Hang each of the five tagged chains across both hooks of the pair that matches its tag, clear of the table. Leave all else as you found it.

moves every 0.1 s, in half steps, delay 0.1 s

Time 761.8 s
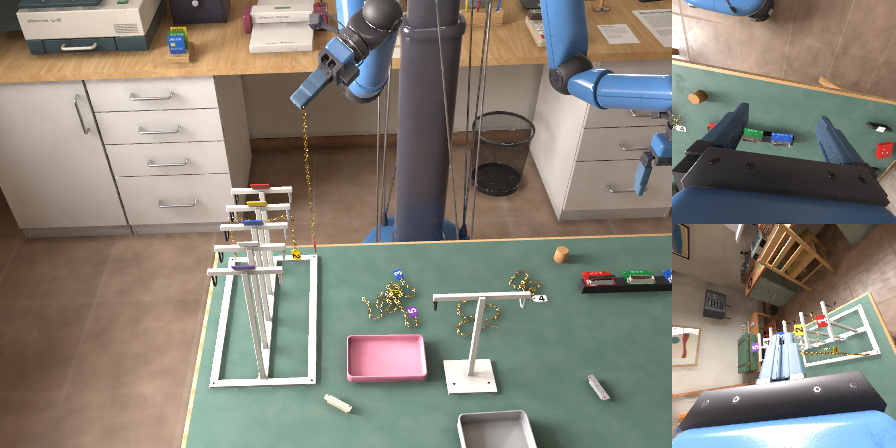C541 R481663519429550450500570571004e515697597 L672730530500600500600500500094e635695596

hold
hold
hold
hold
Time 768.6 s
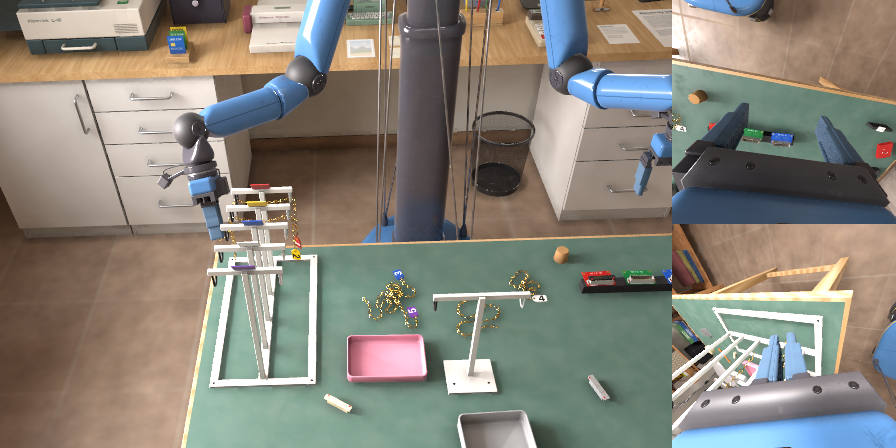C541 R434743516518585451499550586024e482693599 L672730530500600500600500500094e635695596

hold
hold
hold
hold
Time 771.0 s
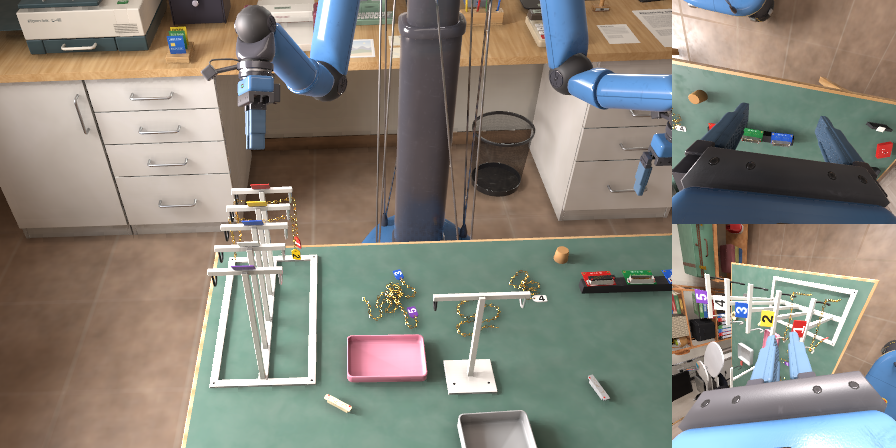C541 R466686517497579439461555574017e497697601 L672730530500600500600500500094e635695596

R600526502508490500500
R598538502512488499500
R596546502514488499500
R592550505514488497500
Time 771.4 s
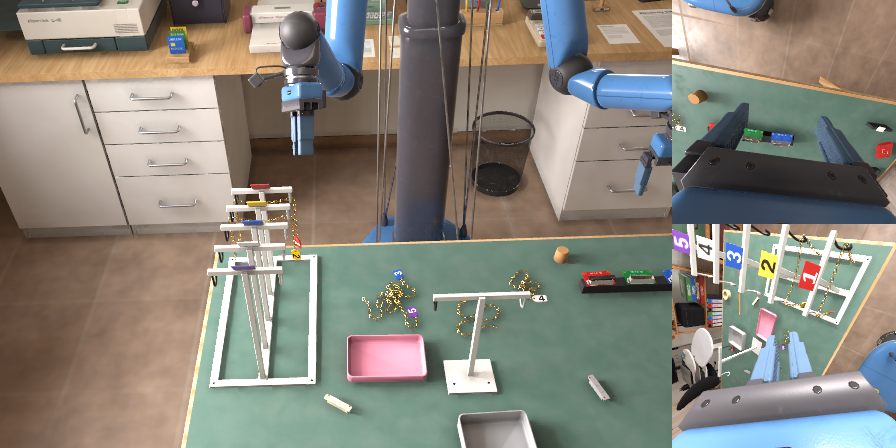C541 R491694517501584446454548575017e505699606 L672730530500600500600500500094e635695596

R592550505514488497500
R592548505514488499500
R592550505514488501500
R590550505514490501500
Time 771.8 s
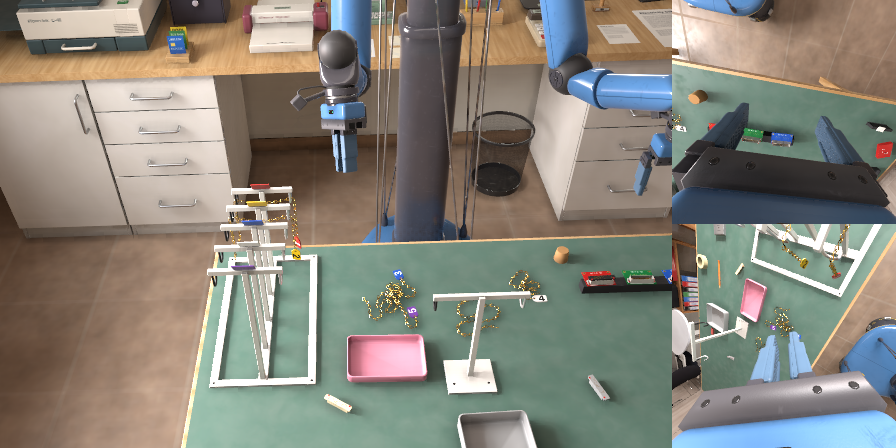C541 R509704518505589455449541575017e510700609 L672730530500600500600500500094e635695596

R590550503514490501500
R590550505516488501500
R590548505518488501500
R590548505518490503500
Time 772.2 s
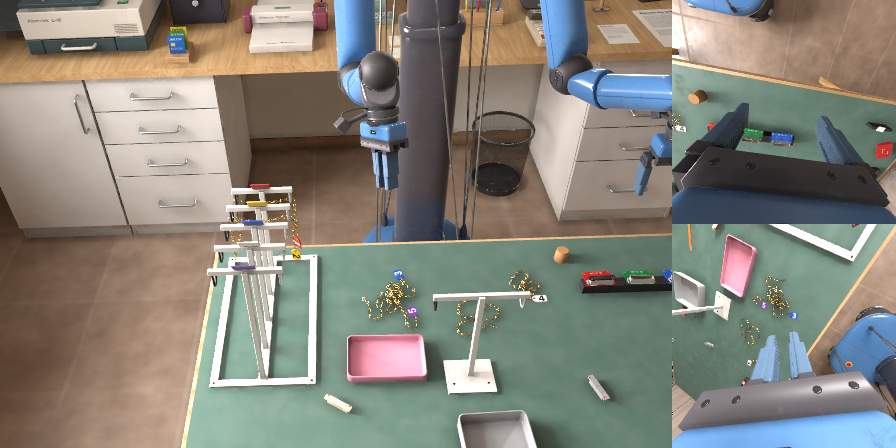C541 R529716518507594466442531575017e514699606 L672730530500600500600500500094e635695596

R591550507518490505500
R591550507520488505500
R591548507522488507500
R589548507523490509500
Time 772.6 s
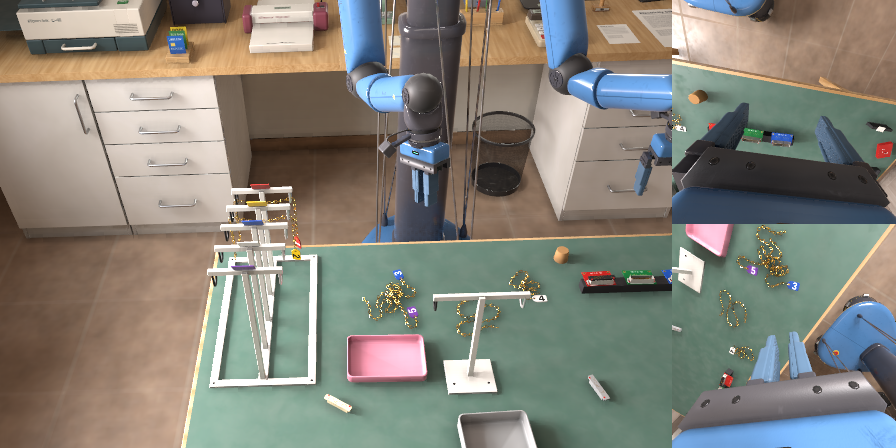C541 R550727520505598482435517574017e521697599 L672730530500600500600500500094e635695596

R588548505520490507500
R588546505516490505500
R590546505512488505500
R588546503510488503500
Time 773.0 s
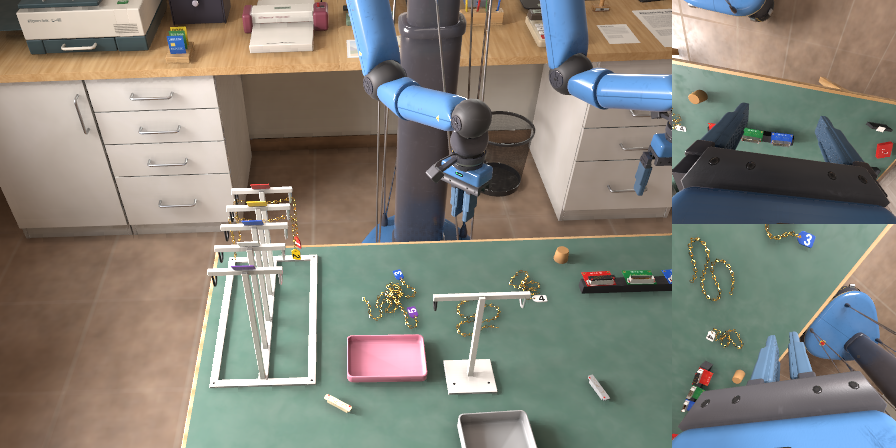C541 R570738521499600497428502570017e532691590 L672730529500600500600500500094e635695596

R582542501508490502500
R570536502504492500500
R552528501502494498500
R536518500502496498500
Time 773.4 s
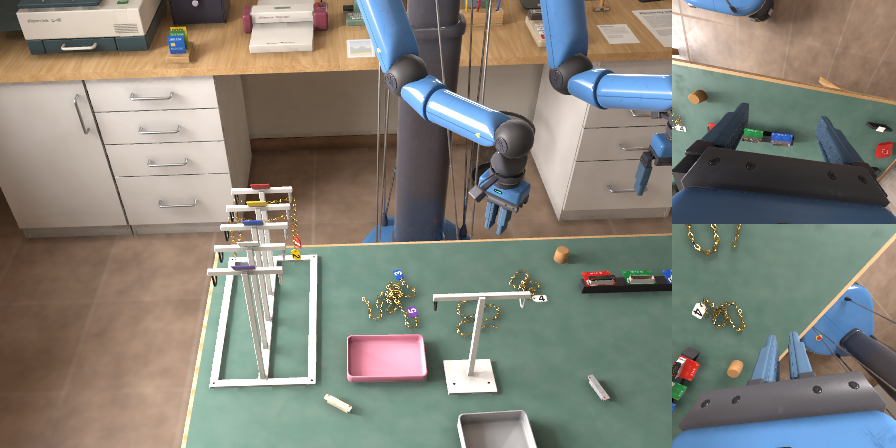C541 R588748521497600502423497564017e541685584 L672730530500600500600500500094e635695596

R518508499
hold
hold
hold
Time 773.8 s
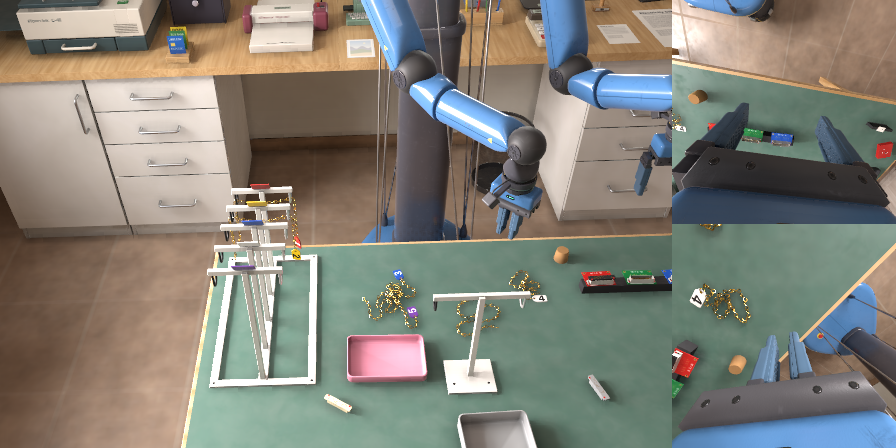C541 R590749521498600503423497563017e543684583 L672730530500600500600500500094e635695596

hold
B502500501
B507498503
B515496506
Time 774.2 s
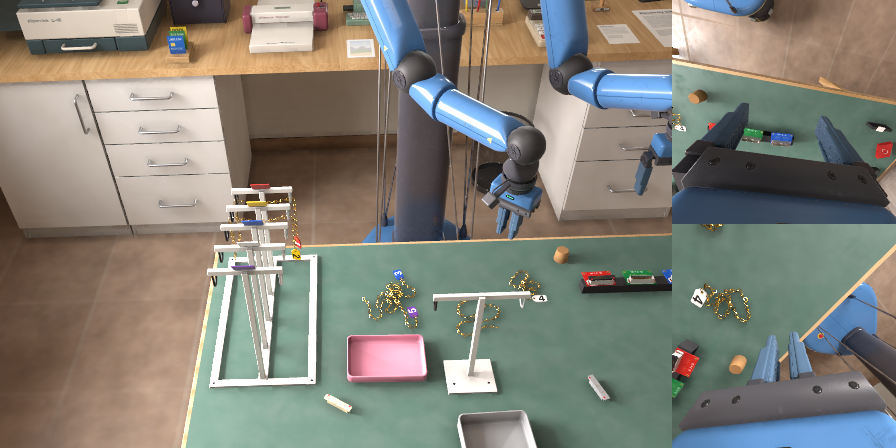C541 R590749520498600502422497563017e543684581 L673730529500600500600500501094e634695595

B522494508
B527492510
B529491511
B528492510
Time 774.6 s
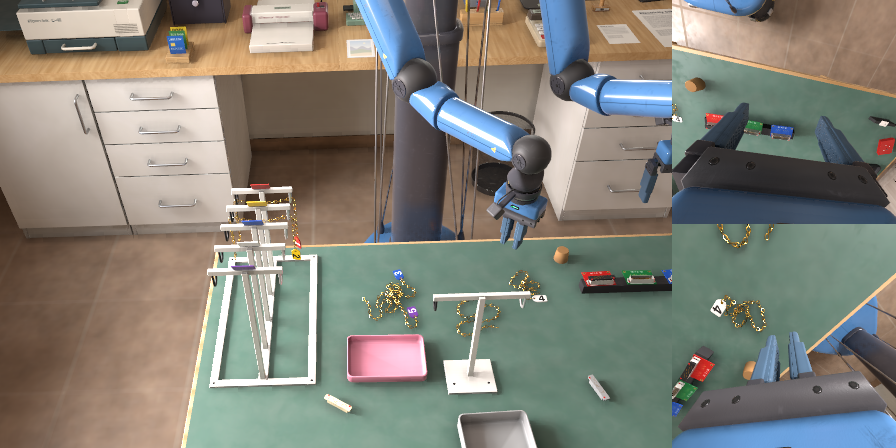C541 R591750509498600503421497561017e541684569 L673730521500600500600500504094e633695586

B523494509
B517495507
B510497504
hold
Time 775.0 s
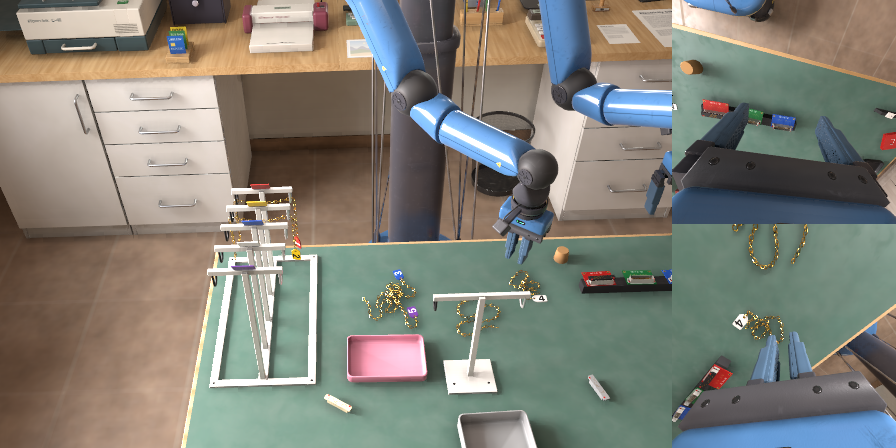C541 R591750501498600503419497559017e541684561 L673730515500600500600500506094e632695579

hold
hold
hold
hold
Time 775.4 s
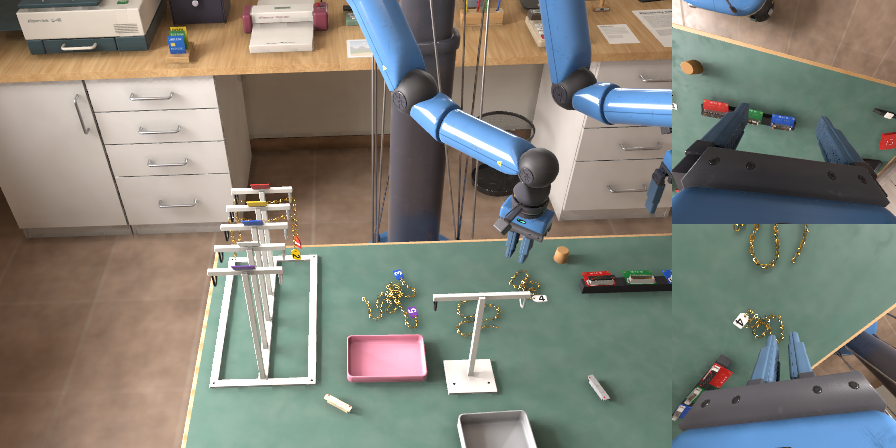C541 R591749502498600502419497559017e541684561 L673730515500600500600500506094e632695579

R500518498500502498500
R500536500498504498500
R500544504496506498500
R502544504496506498500
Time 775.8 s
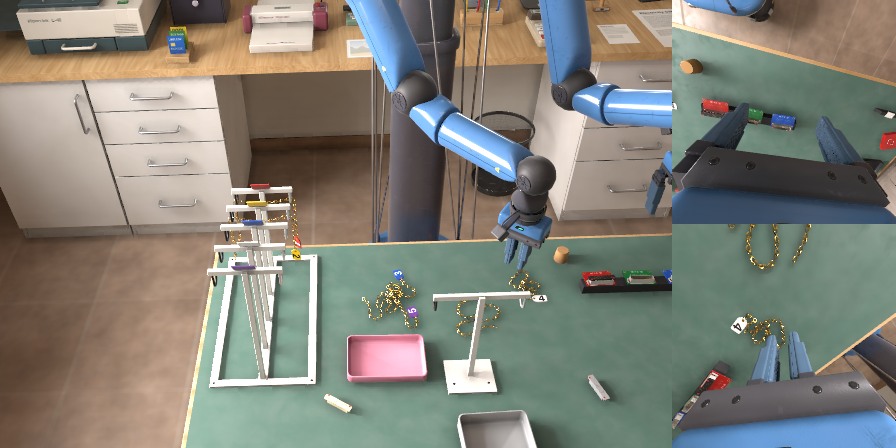C541 R591756502499600501421499561017e541684561 L673730515500600500600500506094e632695579

R502540502
R502534500
R500530500500500498500
R498524500
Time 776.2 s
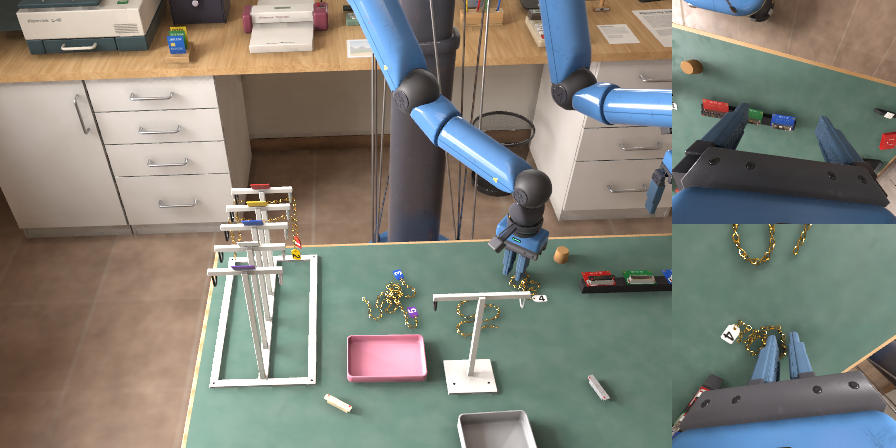C541 R592765502500600501422500562017e542683560 L673730515500600500600500506094e632695579

R498512500
hold
R500502502500500500483
hold
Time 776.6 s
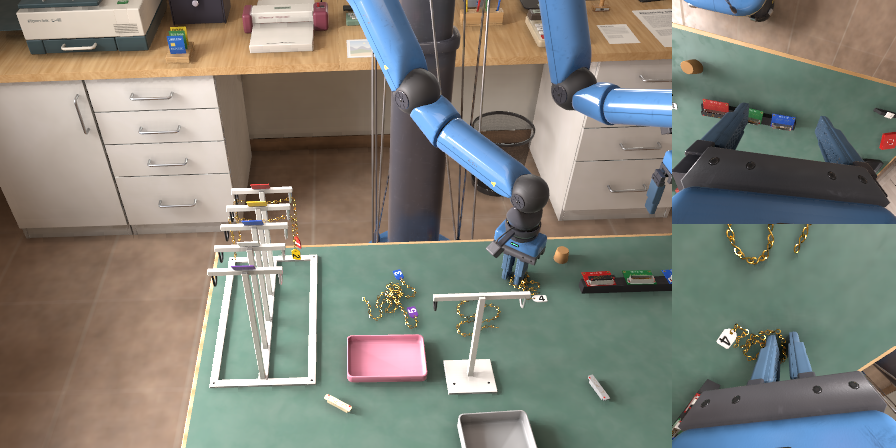C541 R592766502500600500422500562017e542683560 L673730515500600500600500506094e632695579

hold
hold
hold
hold
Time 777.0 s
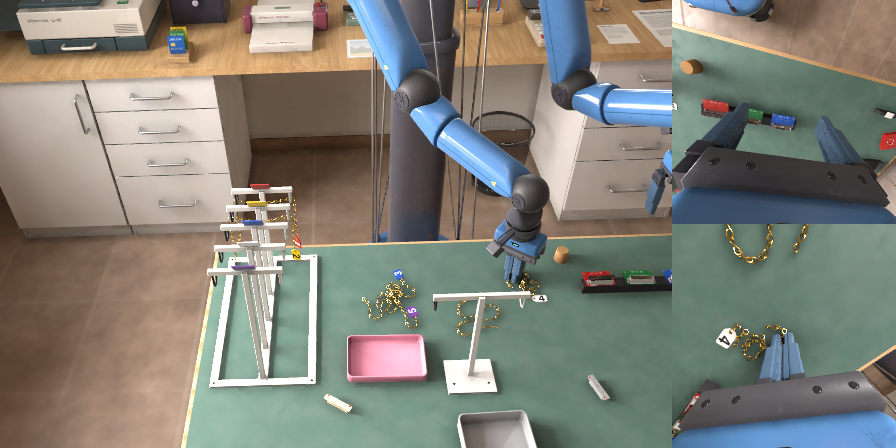C541 R592766502500600500422500563005e542683560 L673730515500600500600500506094e632695579

R500502500
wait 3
R498492500
R498480498
R498464494498502500500
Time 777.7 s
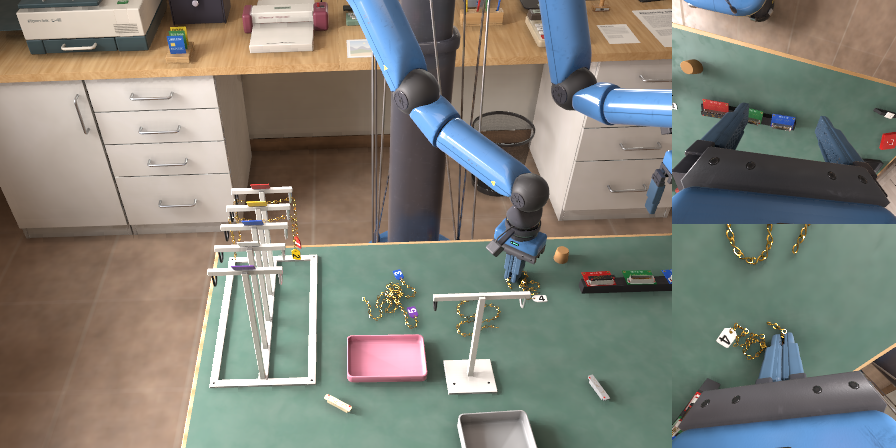C541 R591763502500600500422500563005e541684561 L673730515500600500600500506094e632695579

R498452494496506502500
R500442492496508504500
R501430490494510504500
R501420488490510503500
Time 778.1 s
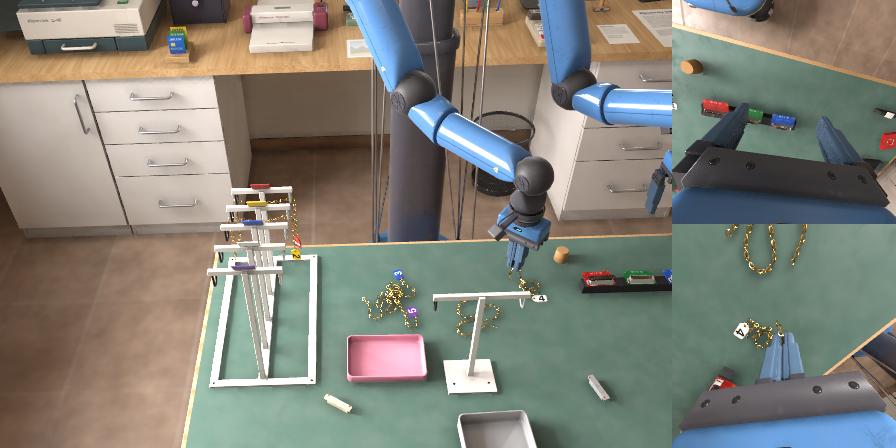C541 R591751500498600497426501567005e540685562 L673730515500600500600500506094e632695579

R501412486488512503500
R499402482484514501500
R501396478482516499500
R501394480480516497500
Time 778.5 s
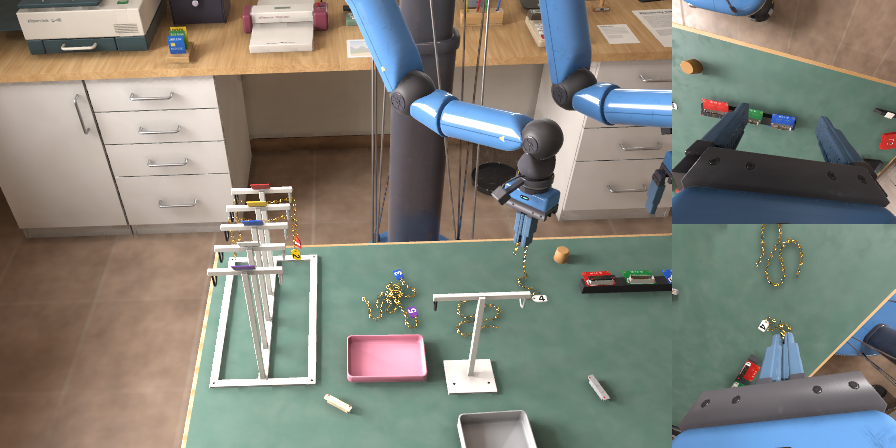C541 R591729496497599485433509574005e540686564 L673730515500600500600500506094e632695579

R503392478478516495500
R501394478473516492500
R501394476471516490500
R489398475471516490500
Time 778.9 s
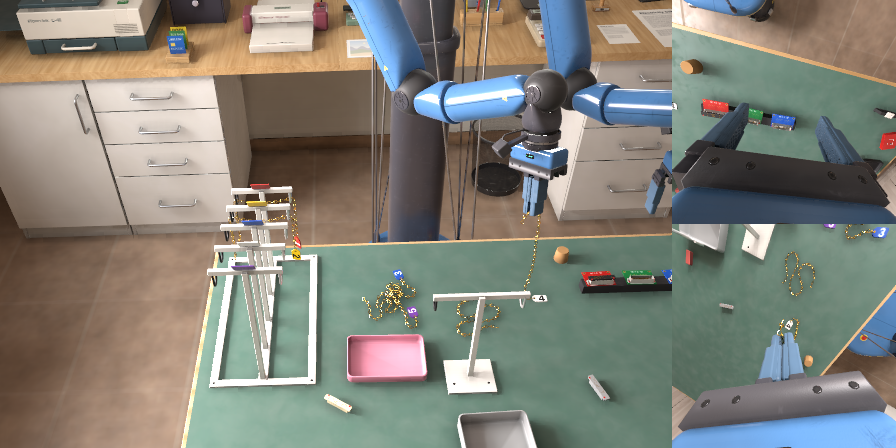C541 R592703491501593463445531578005e542685564 L673730515500600500600500506094e632695579

R474404473471516492500
R458420472476516493500
R446434473478518495500
R434444474480518495500
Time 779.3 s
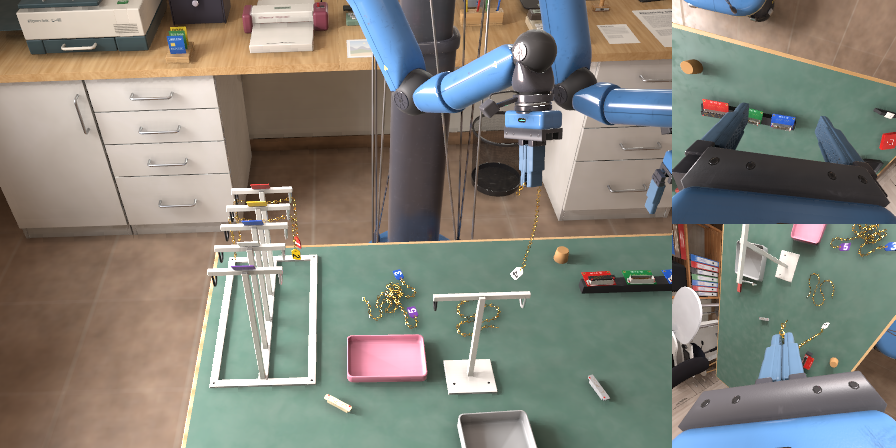C541 R582685485499585447457548577005e541685563 L673730515500600500600500506094e632695579

R426450474482516497500
R412462475484518501500
R400474476486518503500
R395482478490518503500
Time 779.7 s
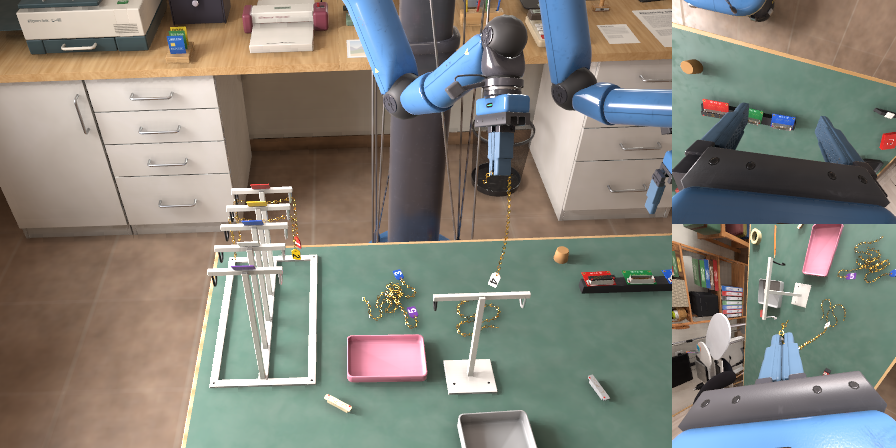C541 R564678480493579438466556575005e534688563 L673730515500600500600500506094e632695579

R393486478492518504500
R393488478494518504500
R393488478494518502500
R395486478496518502500
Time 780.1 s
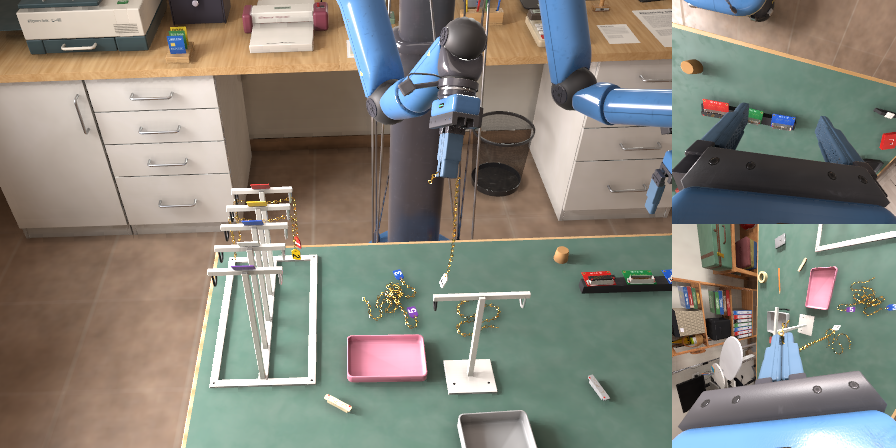C541 R537675475482575436477560577005e526690562 L673730515500600500600500506094e632695579

R395488480496518502500
R395488480496516500500
R393488480494516500500
R393486478494516500500
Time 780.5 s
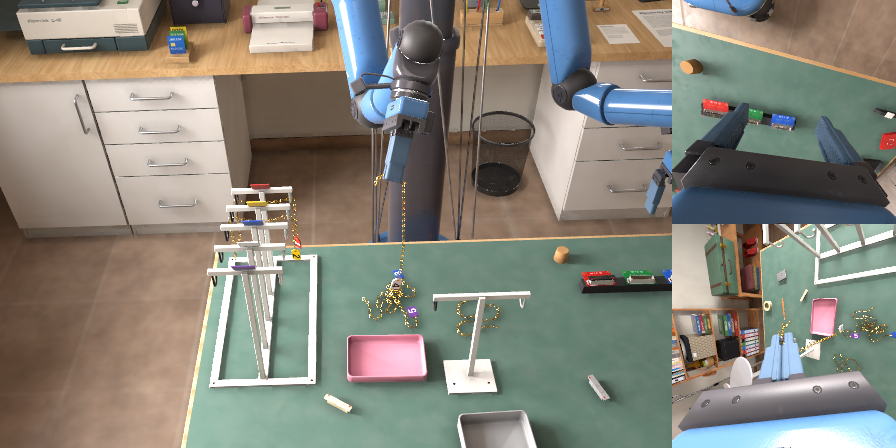C541 R516673471475573437485562577005e517690559 L673730515500600500600500506094e632695579

R397486480494516498500
R403488482492514498500
R413490483492512498500
R425490484492510498500
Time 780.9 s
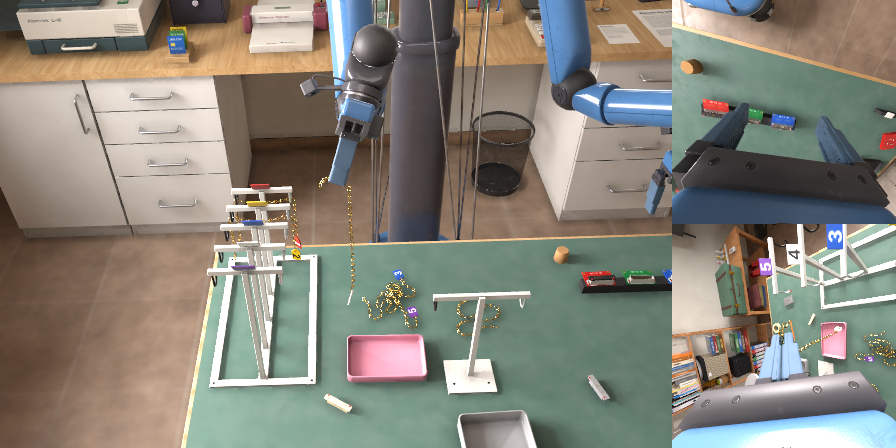C541 R494670467469570436494566575005e509689557 L673730515500600500600500506094e632695579

R439490487492508498500
R451492491494506498500
R461494492494504498500
R474496494
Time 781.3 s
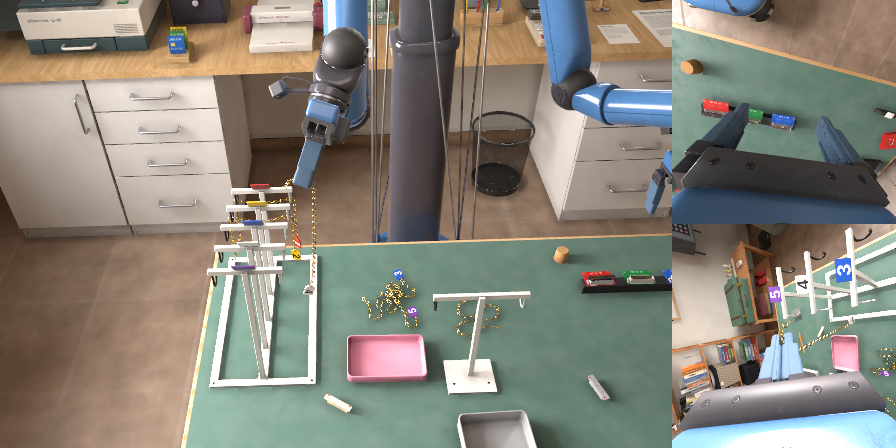C541 R483669464467567434499570572005e504689556 L673730515500600500600500506094e632695579

R484496497498502500500
R492496498498502500500
hold
hold
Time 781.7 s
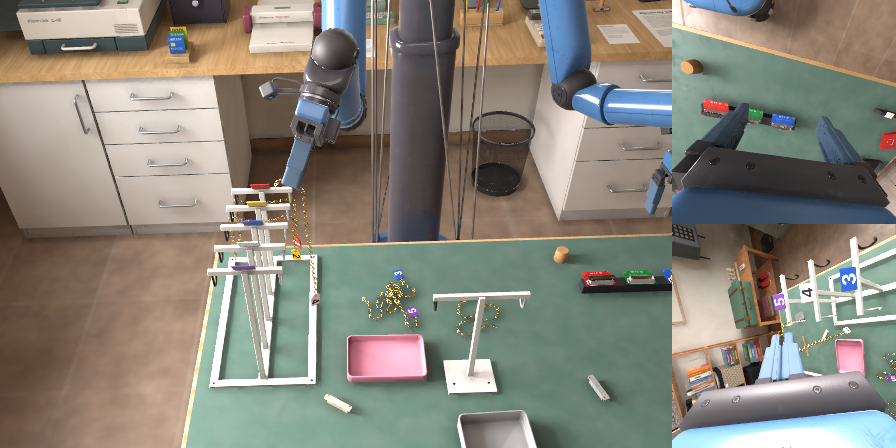C541 R480668463466566433499571571005e503689556 L673730515500600500600500506094e632695579

hold
hold
hold
hold
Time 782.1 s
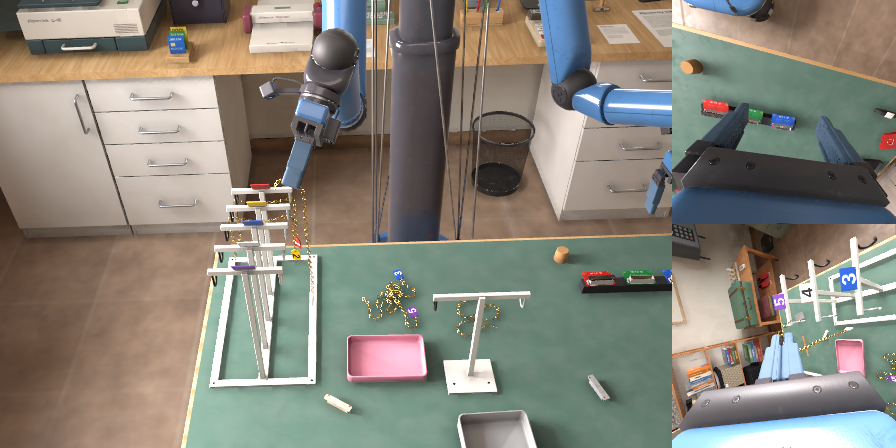C541 R480668464466566433499571571005e503689556 L673730515500600500600500506094e632695579

hold
hold
hold
hold
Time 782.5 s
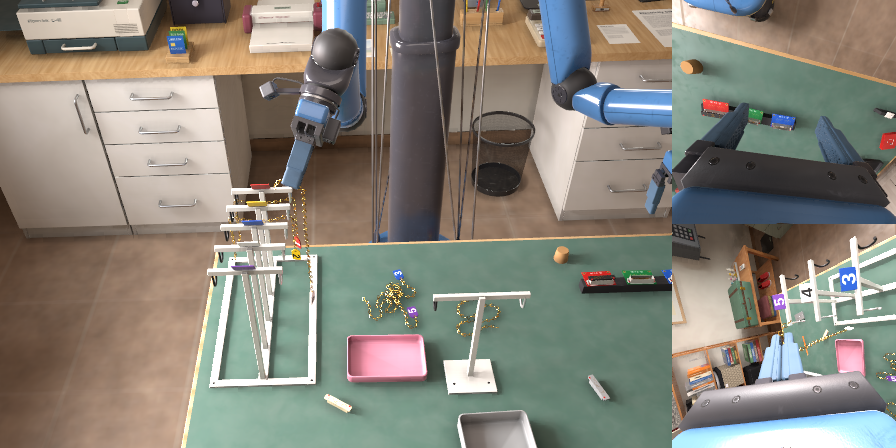C541 R480668464466567433499571571005e503689556 L673730515500600500600500506094e632695579

hold
hold
hold
hold
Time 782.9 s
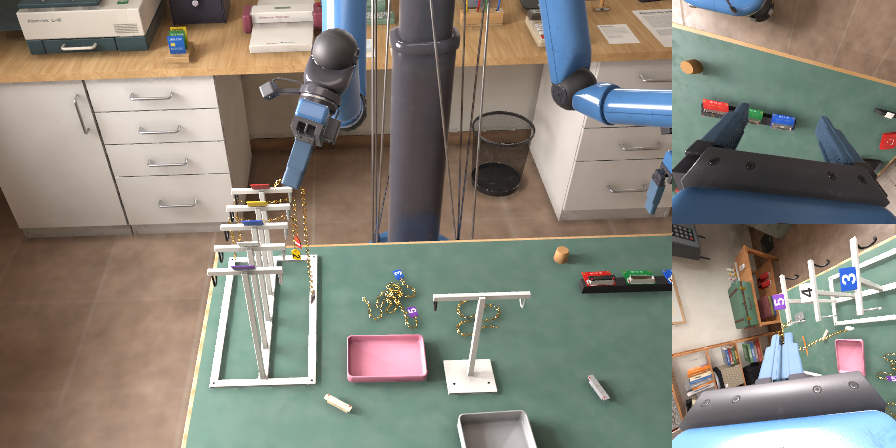C541 R480668464466567433499571571005e503689556 L673730515500600500600500506094e632695579

hold
hold
hold
hold
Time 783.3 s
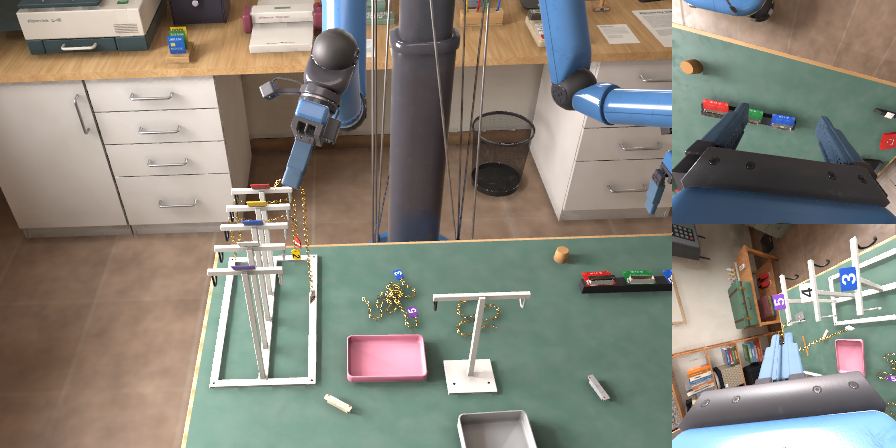C541 R480668464466567433499571571005e503689556 L673730515500600500600500506094e632695579

hold
hold
hold
hold
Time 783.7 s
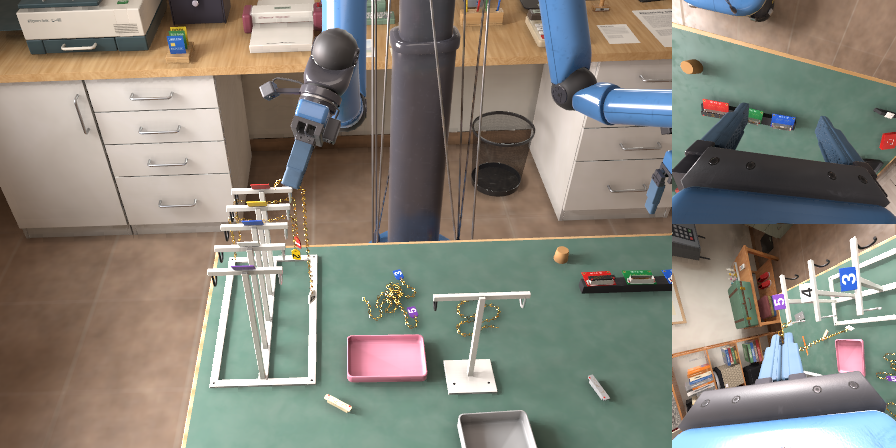C541 R480668464466567433499571571005e503689556 L673730515500600500600500506094e632695579

hold
hold
hold
hold
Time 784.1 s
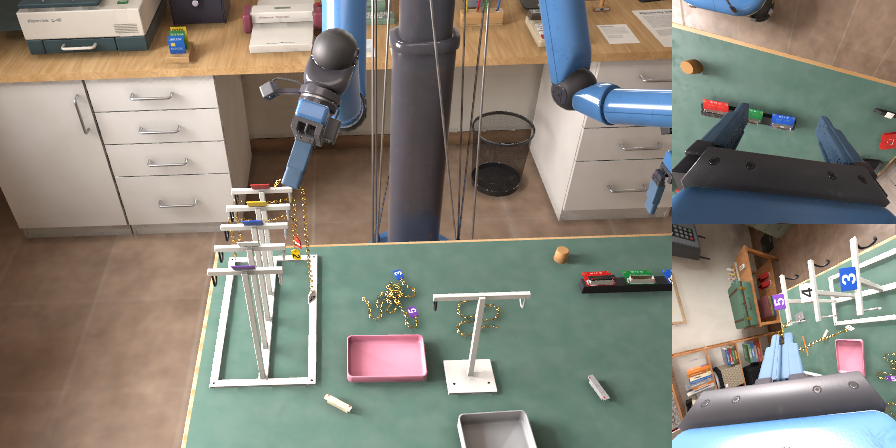C541 R480668464466567433499571571005e503689556 L673730515500600500600500506094e632695579

hold
hold
hold
hold
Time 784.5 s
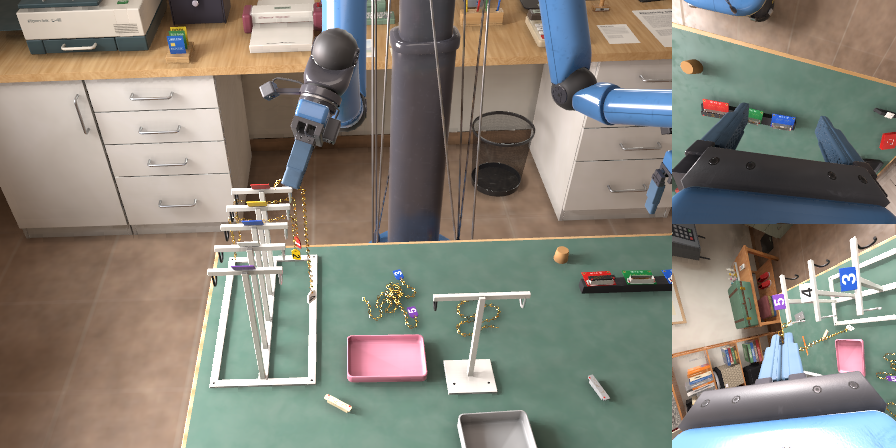C541 R480668464466567433499571571005e503689556 L673730515500600500600500506094e632695579

hold
hold
hold
hold
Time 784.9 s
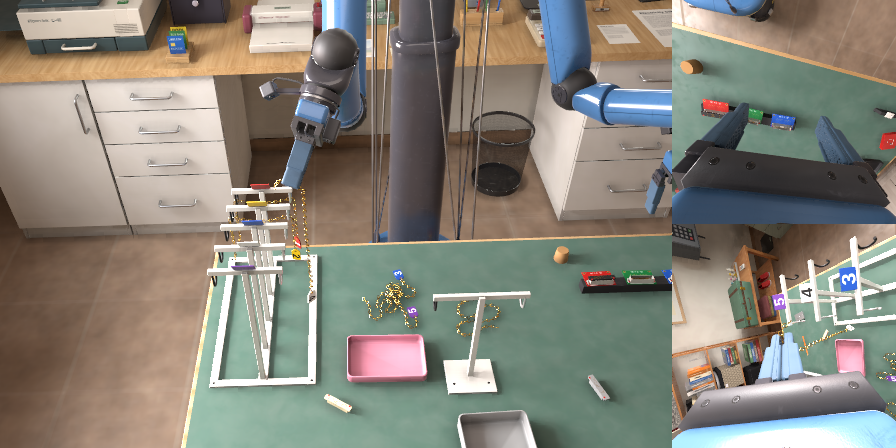C541 R480668464466567433499571571005e503689556 L673730515500600500600500506094e632695579

R496500500
R486502503
R474502503
R456502503
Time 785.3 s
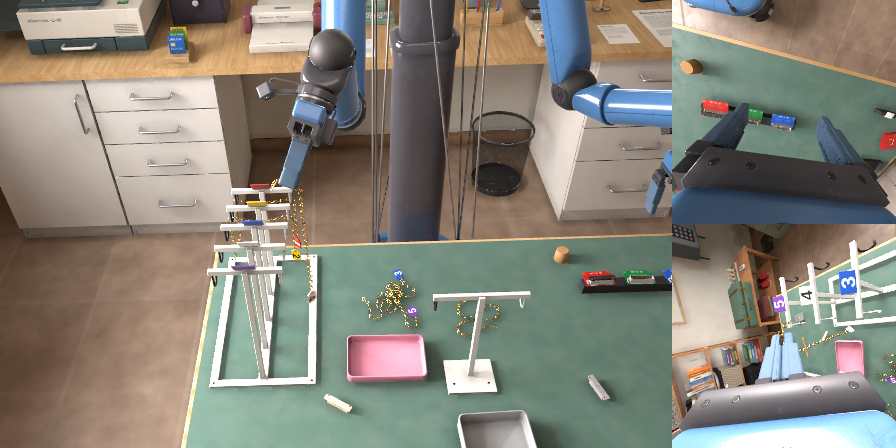C541 R477669464466567433499571571005e502689556 L673730515500600500600500506094e632695579

R442506499
R434510500500498498500
R432514500502498496500
R430522498506496494500
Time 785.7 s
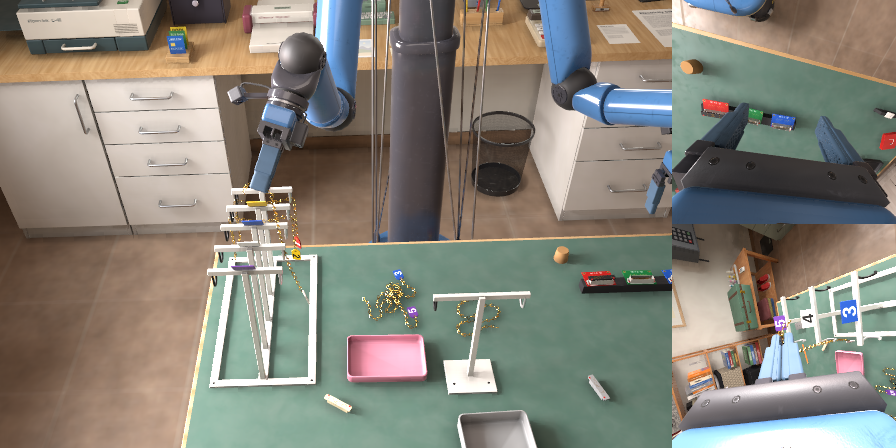C541 R462672464469568434500570572005e495689557 L673730515500600500600500506094e632695579

R430530498508492492500
R428538498509490489500
R426546498511488487500
R432554498511486483500
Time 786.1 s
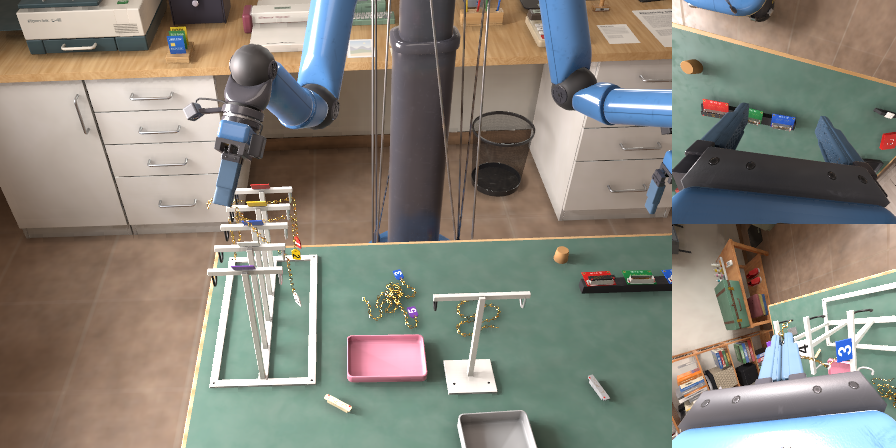C541 R447680463479575437500565576005e485687556 L673730515500600500600500506094e632695579

R440562497511484481500
R450564497511484479500
R460568498511484477500
R468570498509482475500
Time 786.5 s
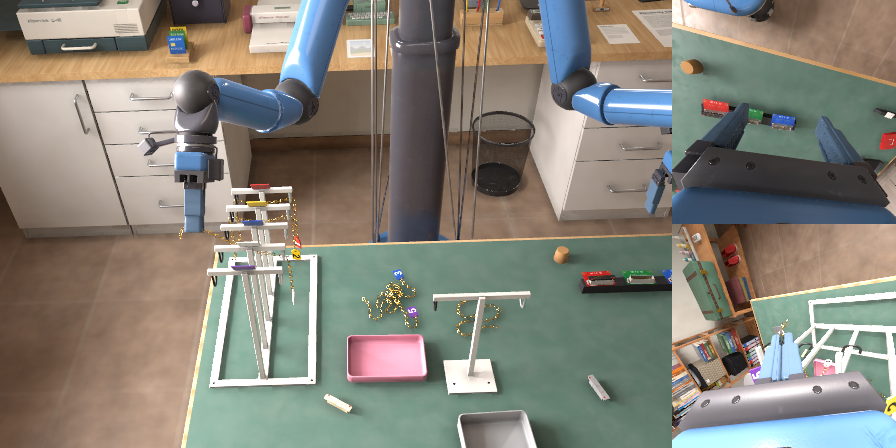C541 R435697462502582443500557582005e475683556 L673730515500600500600500506094e632695579

R474574498509482475500
R482568499509484477500
R490562499507486480500
R502558500507488480500
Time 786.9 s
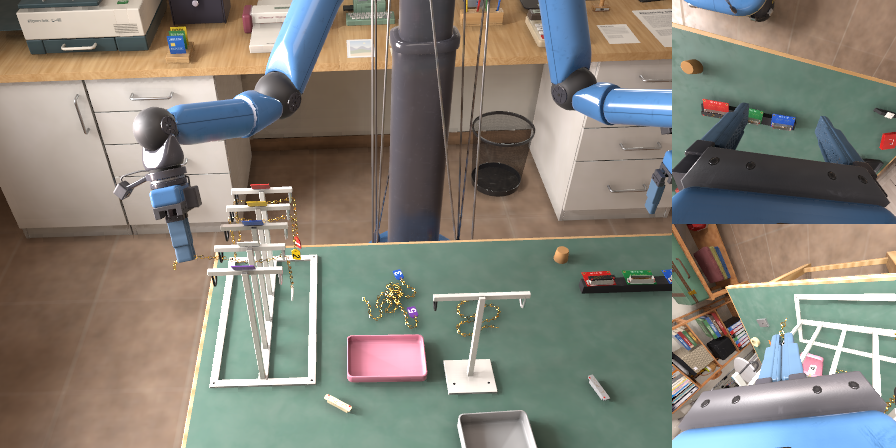C541 R431710462522583449499553585005e467677553 L673730515500600500600500506094e632695579

R512552501505490482500
R512540501503492488500
R510526499502494492500
R506512500502498496500
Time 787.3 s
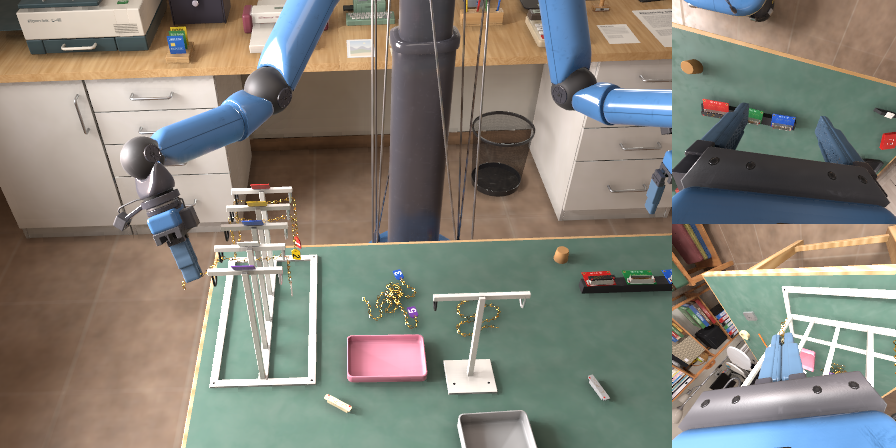C541 R434720462535581453499550586005e464674551 L673730515500600500600500506094e632695579

hold
hold
hold
hold
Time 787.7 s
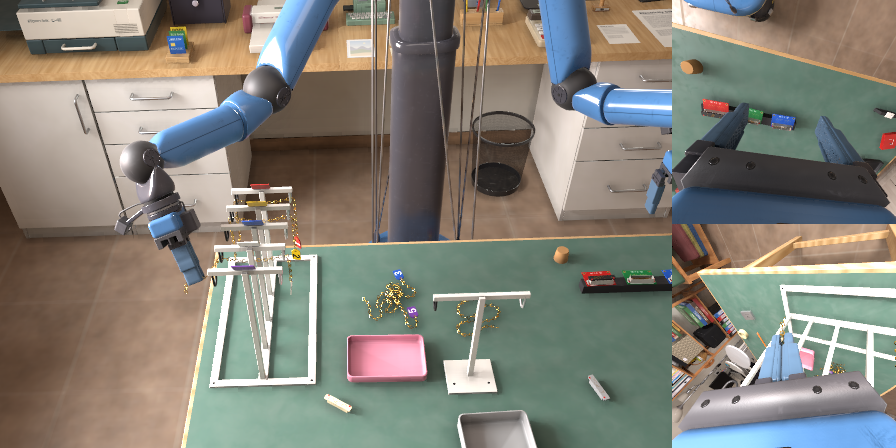C541 R434720462534581453499550587005e464674551 L673730515500600500600500506094e632695579

R498500500
hold
hold
hold
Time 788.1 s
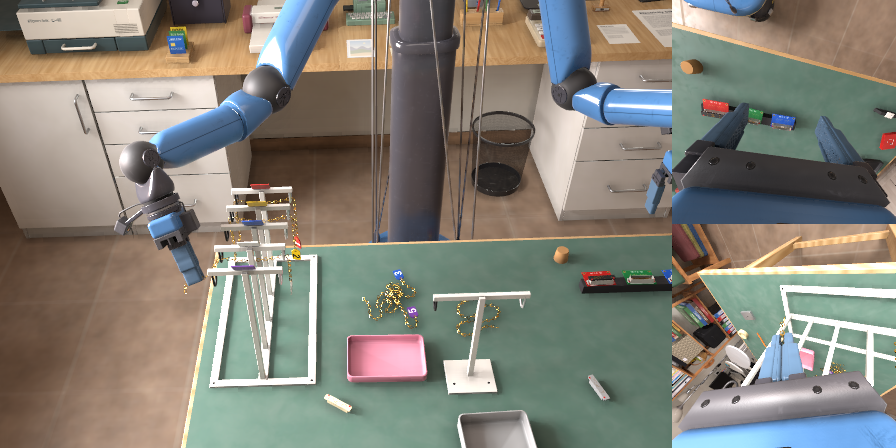C541 R434720462534581453499550587005e464674551 L673730515500600500600500506094e632695579

hold
hold
hold
hold
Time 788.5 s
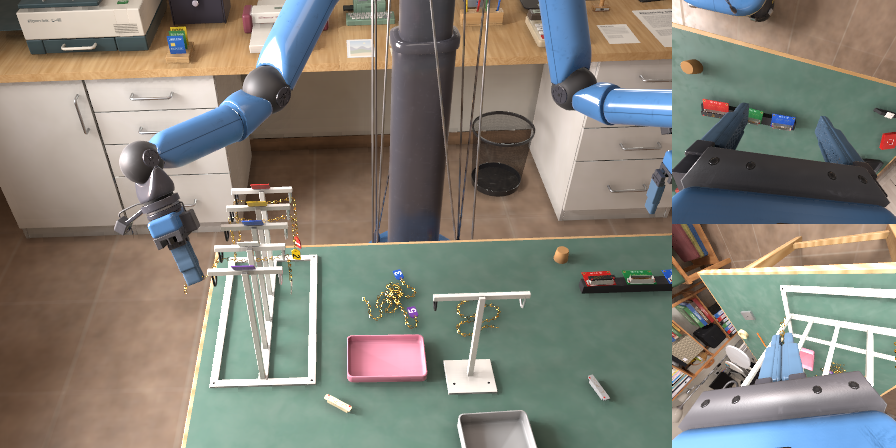C541 R434720462534581453499550587005e464674551 L673730515500600500600500506094e632695579

hold
hold
hold
hold
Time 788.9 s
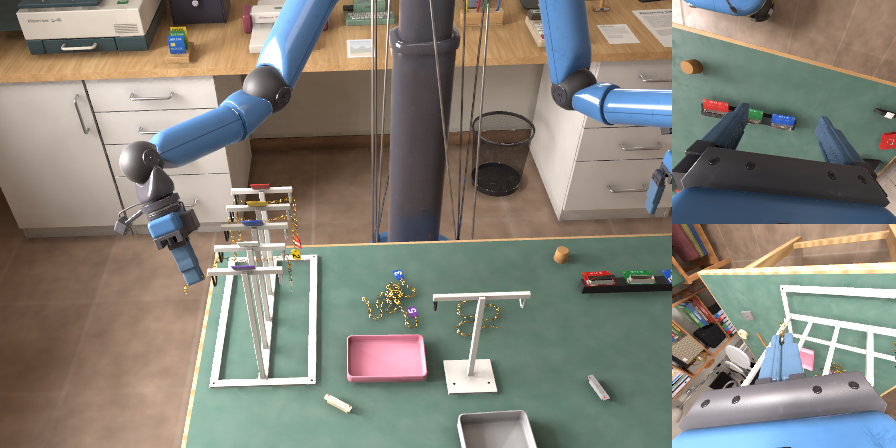C541 R434720462534581453499550587005e464674551 L673730515500600500600500506094e632695579

hold
hold
hold
hold
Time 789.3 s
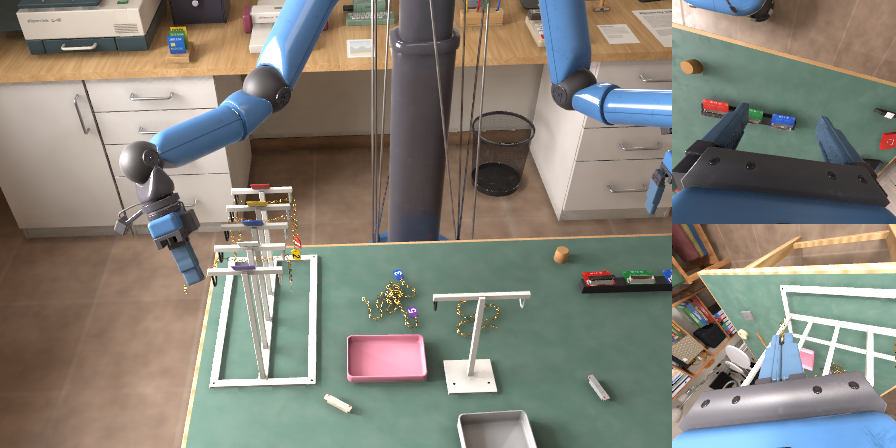C541 R434720462534581453499550587005e464674551 L673730515500600500600500506094e632695579

hold
R500500500500500500519
hold
hold
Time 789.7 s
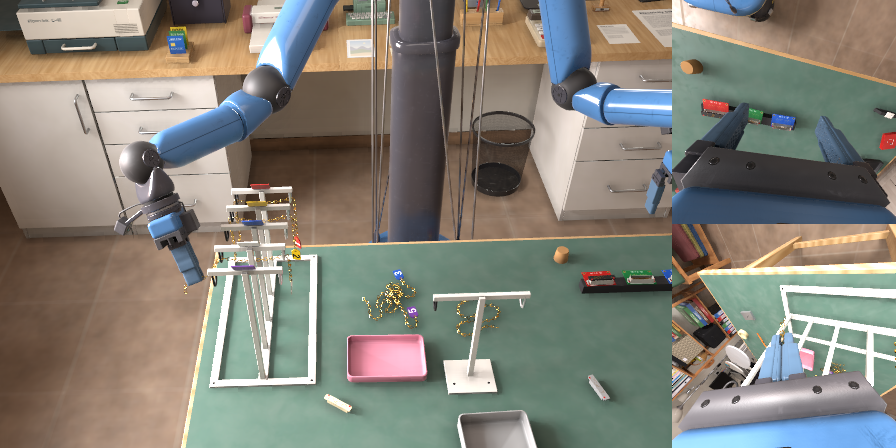C541 R434720462534581453499550587005e464674551 L673730515500600500600500506094e632695579

hold
hold
hold
hold
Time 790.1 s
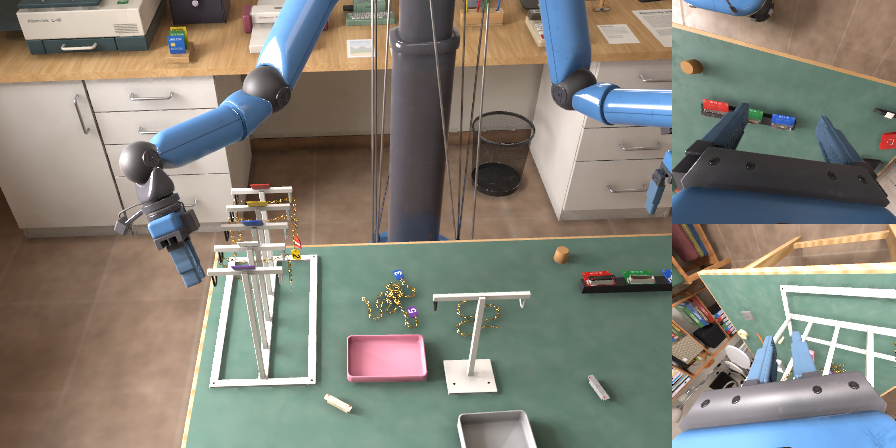C541 R434720462534581453499550587024e464674551 L673730515500600500600500506094e632695579

hold
hold
R482496503
R464490506
